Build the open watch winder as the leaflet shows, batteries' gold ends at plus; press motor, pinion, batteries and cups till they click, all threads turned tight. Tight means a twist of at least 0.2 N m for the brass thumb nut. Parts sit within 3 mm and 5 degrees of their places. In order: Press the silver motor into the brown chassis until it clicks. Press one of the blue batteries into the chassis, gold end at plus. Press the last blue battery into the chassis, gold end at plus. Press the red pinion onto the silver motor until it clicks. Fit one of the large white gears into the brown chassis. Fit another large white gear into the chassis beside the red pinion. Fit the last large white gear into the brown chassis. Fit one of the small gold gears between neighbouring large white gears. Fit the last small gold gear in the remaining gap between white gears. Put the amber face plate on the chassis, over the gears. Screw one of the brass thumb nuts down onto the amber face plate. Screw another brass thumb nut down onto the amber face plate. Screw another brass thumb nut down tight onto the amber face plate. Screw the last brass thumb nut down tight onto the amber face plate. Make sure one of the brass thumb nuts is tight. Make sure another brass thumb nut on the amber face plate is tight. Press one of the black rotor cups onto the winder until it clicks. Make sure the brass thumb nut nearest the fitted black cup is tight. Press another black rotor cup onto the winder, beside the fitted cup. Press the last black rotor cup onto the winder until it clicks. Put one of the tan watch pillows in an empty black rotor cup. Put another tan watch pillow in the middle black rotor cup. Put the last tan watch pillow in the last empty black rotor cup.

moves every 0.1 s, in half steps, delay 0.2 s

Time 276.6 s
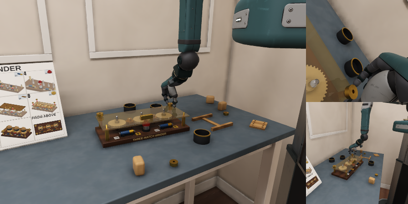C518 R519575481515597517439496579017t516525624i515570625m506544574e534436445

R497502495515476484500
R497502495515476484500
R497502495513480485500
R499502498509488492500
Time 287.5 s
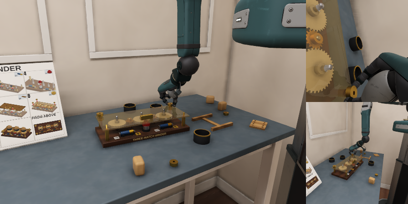C518 R519575481525589538420497560011t515528624i515563625m507544566e532439444

Rm500500497
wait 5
R500500500494506505500
R500498500491512508500
R499498502489514509500
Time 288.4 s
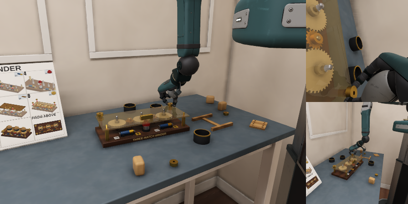C518 R519575481525590537420497560011t515528624i515563625m507544564e532439444

R501498502489516509500
R501498502486520513500
R501498502485524514500
R503498503487524515500
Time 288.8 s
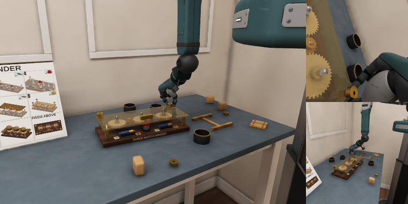C518 R519575481521594527428497569010t514528624i515563625m507544564e533437444

R503498503487526515500
R503498503487528517500
R503498503489528517500
R504498501493518510500t503508499
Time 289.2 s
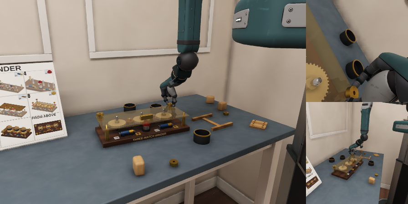C518 R519575481514598513443497582010t513528624i515563625m507544564e535435445

R502500501t504509498i501491498m500501499
Rt504511498i501490497
Rt504512497i502488497
R502500501499502502500t504517495i502484495
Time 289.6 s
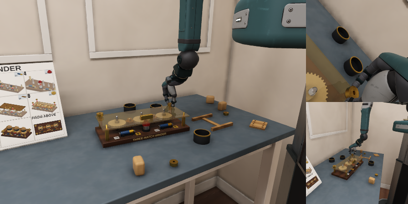C518 R519575481508599508452497588010t513529624i516563625m507545564e535435445

R502500501497512510500t506528490i505474489m500499501
R504500501493524517500t506534485i506468484
R506500502492528519500m499500500
R506500502493526517500t507534485i507467484
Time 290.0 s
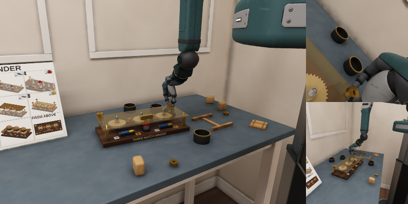C518 R519575481504600506457496590009t513530624i515562625m507545564e536435445

R504500501495524517500m500501499
R506500502495526517500t508534485
R506500502496528520500
R506500500496526520500
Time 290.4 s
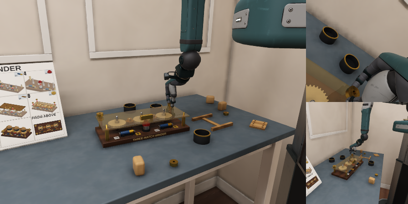C518 R519575481491600501476497597008t512530624i515562625m506545563e537436446

R504500499498518514500
hold
hold
Rt508526490i505474489
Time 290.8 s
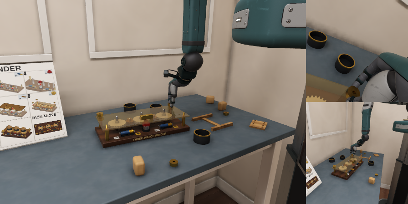C518 R519575481480598501492497600008t511530624i515562625m507545563e538437446

Rt503509498i502491498
Rt500499500i500501500
Rt500497500i500503500
Rt500495500i500504500
Rt502494500i500506499m500498503
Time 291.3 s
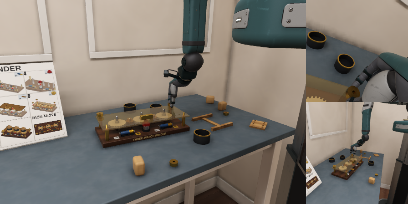C518 R519575481480598501492497600011t511528624i515565626m507545563e538437446

Rt503495501i500505500m500498507
Rt503498501i500502500m500499508
Rm499500506
Rm499500505
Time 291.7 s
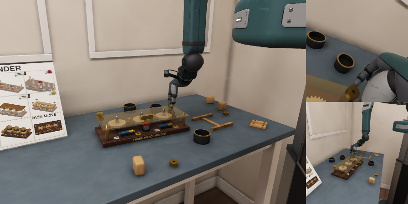C518 R519575481480598501492497600019t514523624i515570625m507543569e538437446

Rt502501500m500500502
Rm500500502
hold
R500500500501498498500
R500500500500490492500t499500500
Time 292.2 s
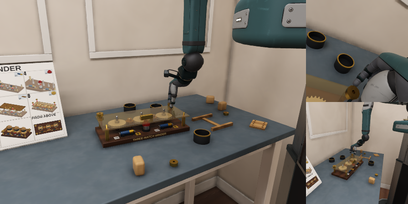C518 R519575481480598501492497600018t515524625i516570625m506543573e538437446

R498500501500482485500m500500501
R496500501501478482500
R496500501501476482500
R498500499501476482500
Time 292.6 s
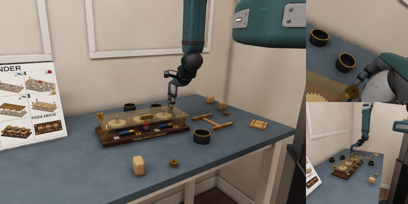C518 R519575481487599500482498598017t515524625i516570625m506543574e538436446

R498500499503478484500
R498500499501486490500
hold
R500500500500500500500
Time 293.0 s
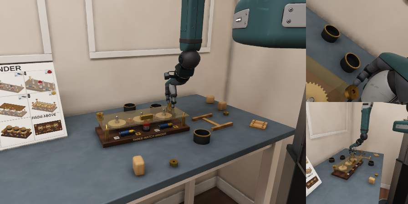C518 R519575481500600500466499594017t515524625i516570625m506543574e537435445

hold
R500500500t500506500i499495500
hold
Rt501506500i500495500
Rt500505500i500494500
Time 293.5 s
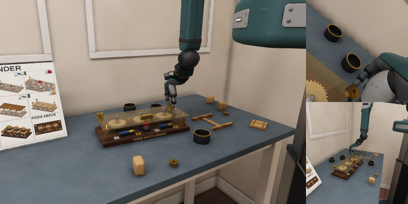C518 R519575481500600500465500594012t515527625i515567626m506543574e537435445

Rt500500499i500497500
Rt501505499i501495499m500500499
Rt501510497i502491497m500500497
R500500500t501514496i502489496
Rm500500497
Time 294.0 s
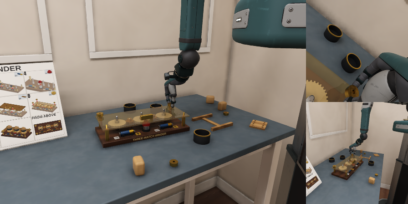C518 R519575481500600500465500594009t515529625i515564626m506543573e537435445

Ri501488497m500500497
Rm500500497
Rm500500497
hold
Rm500500497
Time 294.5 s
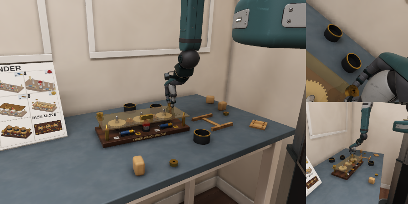C518 R519575481500600500465500594009t515530624i515564626m506543569e537435445

hold
hold
Rm500500497
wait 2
Rm500501499
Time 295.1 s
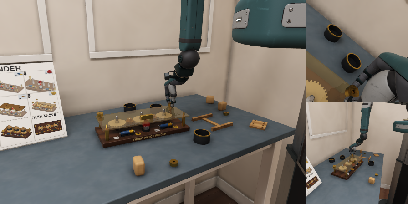C518 R519575481500600500465500594009t515530624i515563626m507543565e537435445

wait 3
Rt501506498i501494498m500500501
Rt500496500i500504500m500500502
Rt498495500i501505500m500499503
Rt493497500i506503500m500499503
Rt488502500i512498500m500500503
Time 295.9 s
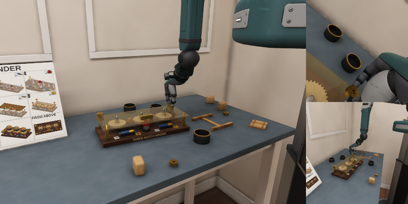C518 R519575481500600500465500594013t515527624i515566625m507544565e537435445

Rt486506500i514494500
Rt490508500i510493500m500500502
Rt498510500i502491499
Rt506512499i495488497
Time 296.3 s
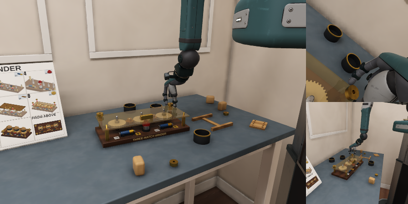C518 R519575481500600500465500594008t500530624i530563626m507544568e537435445

Rt511513498i493487496m500500501
Rt511508499i494491497
Rt511507499
Rt511508499i494491497
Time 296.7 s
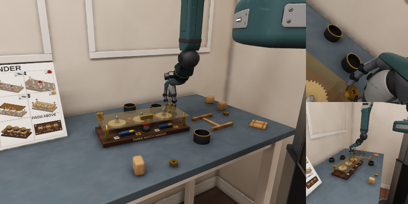C518 R519575481500600500465500594000t502535624i528558625m507543569e537435445

Rt512508498
Rt513509497i494491496m500500501
Rt514509497i494491496
Rt515510497
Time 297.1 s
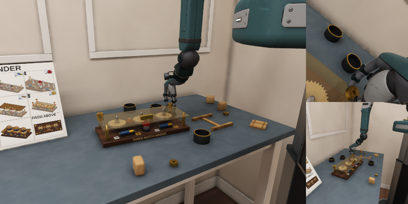C518 R519575481500600500465500594003t503534624i524559626m507544569e536435445

Rt515511497i496490496
Ri497489496
Rt510498501i496503500
Rt509495501i497505500
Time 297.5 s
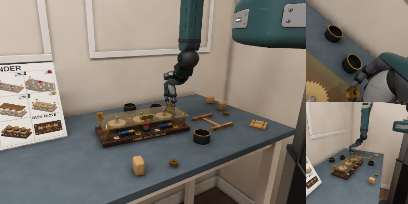C518 R519575481500600500465500594007t506531624i518562626m507544570e536435445

Rt508495500i499506500
Rt500498500i504503500
Rt491501500i510499500
Rt486505500i513495500
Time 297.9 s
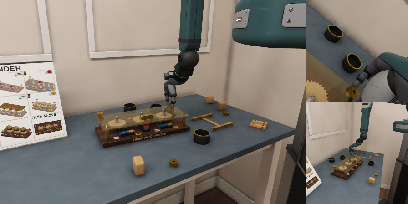C518 R519575481500600500465500594015t514526624i516568626m507544570e537435445

Rt487507500i512493500
Rt495509499i505492499
Rt504511499i498489498
Rt510513499i493487497
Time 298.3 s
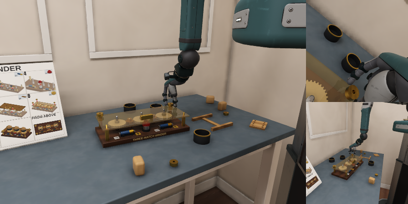C518 R519575481500600500465500594006t499532624i531561626m507544570e537435445

Rt512509499
hold
Ri495490497
Rt511509498i494490496
Rt511509498
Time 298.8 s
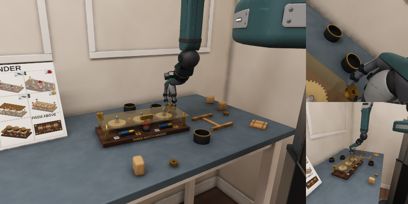C518 R519575481500600500465500594003t503534625i528559626m507544570e537435445

Rt512510497i494490495
Rt512510497i494490495
Rt513511497
Ri496490496
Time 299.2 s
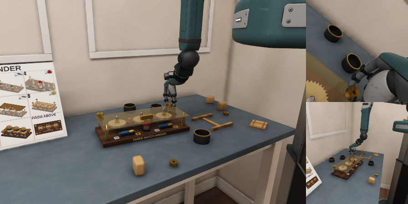C518 R519575481500600500465500594005t505532624i522561626m507544570e537435445

Rt507498500i497502500
Rt506496500i498504500
Rt505495500i500506500
Rt500497500i502503500
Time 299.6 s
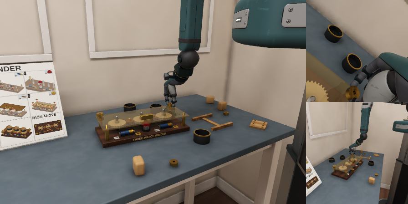C518 R519575481500600500465500594010t509529624i518564626m507544570e536435445

Rt495500500i507500500
Rt490504500i510496500
Rt489506500i510494500
Rt494507500i506493500
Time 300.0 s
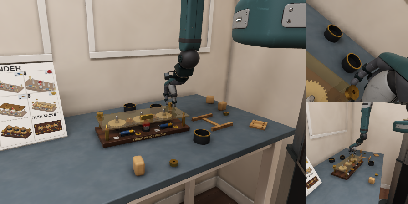C518 R519575481500600500465500594013t506527624i525566626m507544570e537435445

Rt501509500i499491499
Rt508512499i494488497
Rt511513499i493487496
Rt512508500i495490497
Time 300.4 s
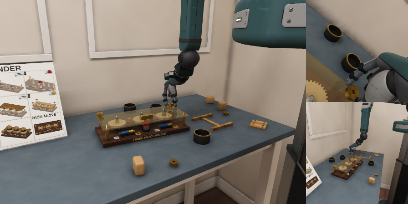C518 R519575481500600500465500594001t501535624i529559626m507544570e537435445

hold
Rt511508499i495490497
Ri495490496
Rt511509498i495490496
Ri495490496
hold
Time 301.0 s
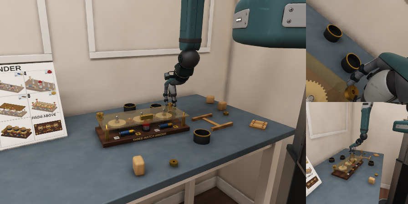C518 R519575481500600500465500594003t503534625i527559626m507544570e537435445

Rt511510498
Ri496490496
Rt502498500i500502500
Rt500496500i502505500
Rt499496500
Rt497499500i503502500
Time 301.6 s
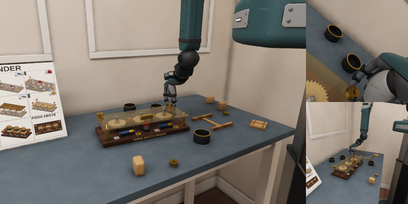C518 R519575481500600500465500594007t504531624i524562626m507544570e537435445

Rt496501500i504499500
Rt495503500i505497500
Rt497504500i504495500
Rt501506500i500494499
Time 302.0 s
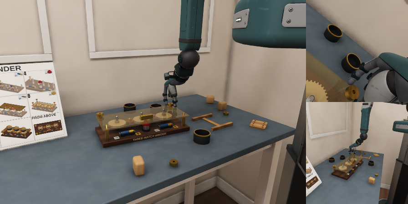C518 R519575481500600500465500594008t500530624i529563626m507544570e537435445

Rt507510499i495490497
Rt511513498i493487496
Rt512508499i494490497
hold
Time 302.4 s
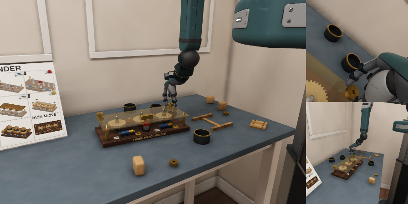C518 R519575481500600500465500594001t502535624i529558626m507544570e537435445

hold
Ri495490497
hold
hold
Ri496491496
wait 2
Rt507512498i497489496
Rt503506499i500495498
Rt498499500i503501500
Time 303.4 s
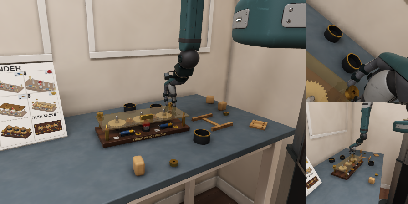C518 R519575481500600500465500594003t503533624i526560626m507544570e537435445

Rt497497500i503503500
Rt501495500i500505500
Rt507494500i494506500
Rt512494500i489506500
Rt512496500i488504500
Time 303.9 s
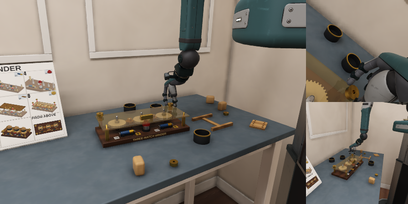C518 R519575481500600500465500594010t503529624i527564626m507544570e537435445

Rt499501500i501500500m500500501
Rt502499500i497501500m500500504
Rt503499500
Rt505508500i495497500
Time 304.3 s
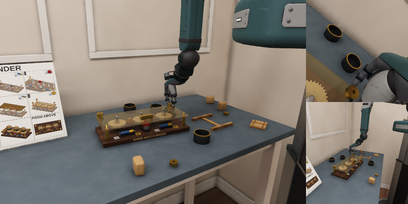C518 R519575481500600500465500594014t510527625i520568626m507543571e537435445

Rt503507500i498495500
Rt501503500i499494500
Rt501503499i500497499
Rt501508498i501493498
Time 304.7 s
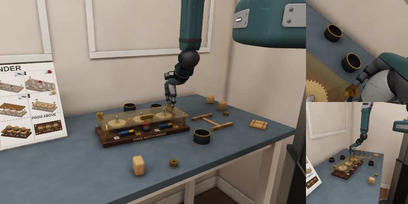C518 R520575481500600500465500594011t514528625i515566626m507544574e537435445

Rt501514497i501490497m500500497
Rt502516496i502488497
Rm500500497
Rt501511497i502491498m500500497
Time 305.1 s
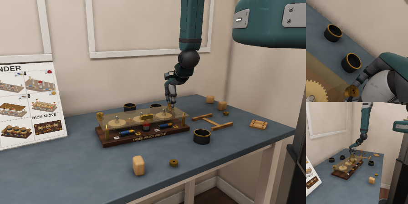C518 R520575481500600500465500594010t515529625i515565626m507544572e537435445

Rt501512497i501490497m500500497
Rt501513496i502489496m500500497
Rt501514496i502488496m500500497
Rt500511497i501492498m500500497
Rt501512497i501490498m500500497
Rt501513496i501489497m500500497
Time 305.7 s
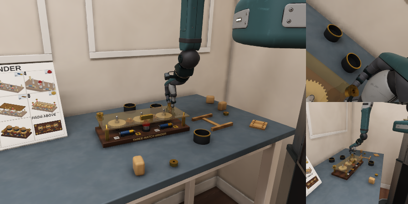C518 R520575481500600500465500594010t515529625i516565625m507544567e537435445

Rt501514496i502488497
Rm500501498
hold
hold
hold
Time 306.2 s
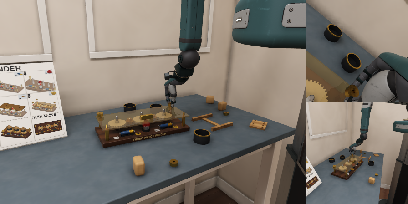C518 R520575481500600500465500594010t515529625i516565626m507545563e537435445

Rt501507498i501493498m500500501
Rt500496500i500504500m500500502
Rt498495500i501505500m500499503
Rt493498500i506503500m500500503
Rt488502500i512499500m500500503
Rt486507500i514494500
Rt489508500i510492500m500500502
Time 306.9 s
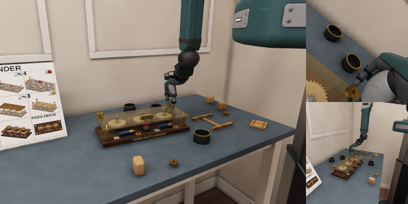C518 R519575481500600500465500594016t511525625i519568626m507544566e537435445

Rt498510500i503491499
Rt506512499i496488498
Rt511513499i493487497m500500501
Rt512508500i494491498
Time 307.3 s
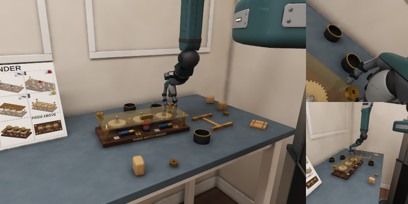C518 R519575481500600500465500594005t499532625i531561626m507544568e537435445

Ri494492497
Rt511507499
Rt512508498i495492496
Ri495492496m500500501
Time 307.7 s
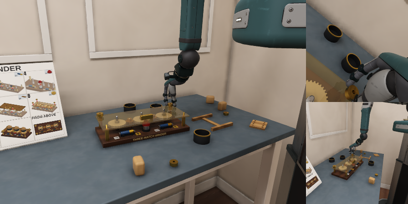C518 R519575481500600500465500594002t502534625i527559626m507544569e537435445

Rt513509498i495492496
Ri495491496
Rt512510497i495491496
Rt513510498i496491497
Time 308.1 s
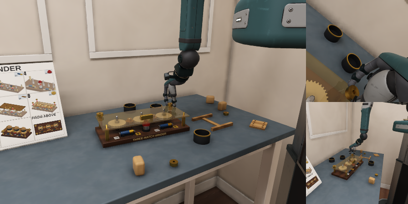C518 R519575481500600500465500594004t504533625i524561625m507544570e537435445

Rt506497500i498503500
Rt504494500i500506500
Rt503494500i501506500
Rt498497500i503503500
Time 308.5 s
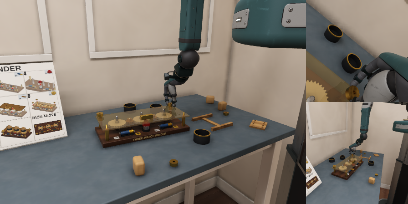C518 R519575481500600500465500594009t507530624i520563625m507544570e536435445

Rt494501500i507499500
Rt490505500i509495500
Rt491507500i509494500
Rt497508500i504493500
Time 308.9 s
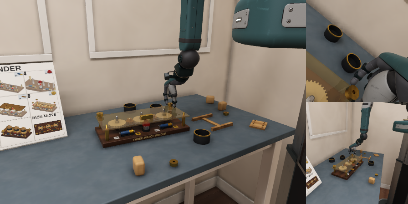C518 R519575481500600500465500594014t505527624i525567625m507544570e537435445

Rt504510500i497491499
Rt510513499i493487497
Rt512508500i493490497
hold
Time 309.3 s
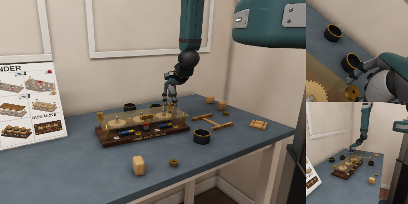C518 R519575481500600500465500594001t500535625i530558625m507544570e537435445

hold
Rt511508499i496492497
Ri496492497
Rt511508499i495492497
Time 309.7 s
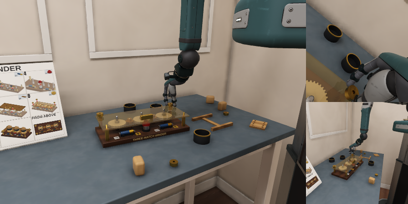C518 R519575481500600500465500594002t502534625i527559626m507544570e537435445

Rt511508499
Rt512508499
hold
Rt503499500i500502500
Rt500497500i501504500
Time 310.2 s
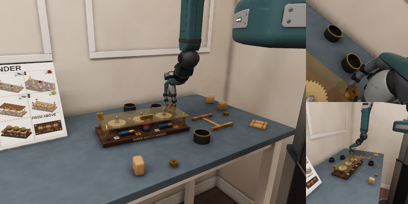C518 R519575481500600500465500594004t503533625i525560626m507544570e537435445

Rt499496500i503505500
Rt498497500
Rt497499500i504501500
Rt495502500i504498500
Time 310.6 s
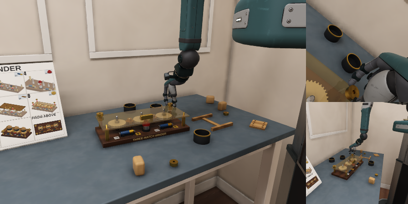C518 R519575481500600500465500594009t503530625i526564626m507544570e537435445

Rt495504500i504496500
Rt498505500i502495500
Rt504508500i498493499
Rt509511499i494489497
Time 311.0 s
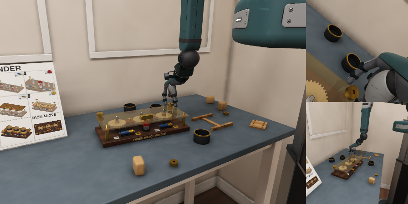C518 R519575481500600500465500594007t498531625i531563626m507544570e537435445

Rt511512499i492487496
Rt511507500i494491497
hold
Rt511507500i496492497
